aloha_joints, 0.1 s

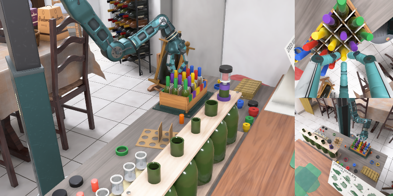R joints -2 25 91 -27 -86 -141, 558 -33 163, 0 0 -100, -74 67 0, 24, tips 0 -20 152, 17 10 152, -18 10 153. Torso joints 690. Base. Camera -242 -1294 751, 41 80 -44, 88 -47 -4
[-0.032, 0.437, 1.591, -0.463, -1.499, -2.464, 0.16, 0.000, -0.020, 0.152, 0.017, 0.010, 0.152, -0.018, 0.010, 0.153, 0.690, 0.000, 0.000, 0.000]

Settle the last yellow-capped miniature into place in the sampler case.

[-0.032, 0.429, 1.576, -0.464, -1.479, -2.453, 0.12, 0.000, -0.016, 0.152, 0.014, 0.009, 0.152, -0.014, 0.008, 0.153, 0.690, 0.000, 0.000, 0.000]
